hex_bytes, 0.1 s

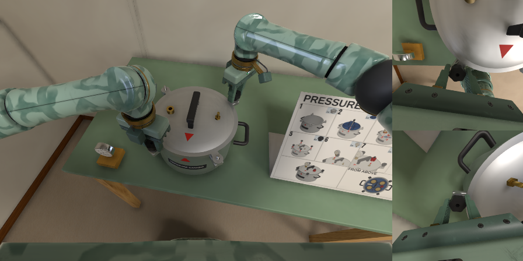R 131 443 441, 0 100 0, -70 0 -71, 34. L -121 442 251, 0 100 0, 92 0 -39, 35. Base. Head 0 56. Camera 617, 0 83 56, 100 0 0

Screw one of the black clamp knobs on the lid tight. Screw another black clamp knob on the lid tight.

800800800800800800FFF8028048007FD800A7BFFF800800800800800
